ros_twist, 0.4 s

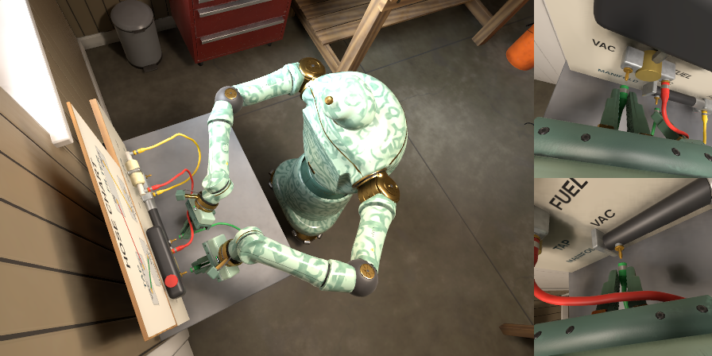R 728 84 81, 67 32 -67, 1 -91 -42, 12. L 729 211 174, 68 -11 -73, 1 -99 16, 12. Base. Camera 706 325 1134, -27 -27 -93, -89 43 13

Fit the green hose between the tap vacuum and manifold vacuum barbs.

right_twist: {linear: {x: 0.024, y: 0.002, z: -0.006}, angular: {x: 0.00, y: 0.00, z: 0.00}}
right_gripper: {position: 0.000}
left_twist: {linear: {x: 0.023, y: -0.002, z: 0.000}, angular: {x: 0.00, y: 0.00, z: 0.00}}
left_gripper: {position: 0.000}
cmd_vel: {linear: {x: 0.000, y: 0.000}, angular: {z: 0.000}}
